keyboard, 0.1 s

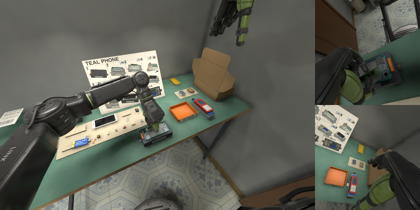R 185 63 352, 0 100 0, -16 0 99, 96, tips 15 -12 123, 21 106 124, 4 106 125, -13 107 122, -28 104 102. L -29 430 316, -3 100 4, -60 -5 80, 5, tips 18 -32 107, 19 -60 108, 6 -45 64, -11 -42 57, -22 -42 52. Base. Head -10 42. Camera 482, 0 67 74, 100 0 0

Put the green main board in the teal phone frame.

L> d1 f3 w1 e3 x5
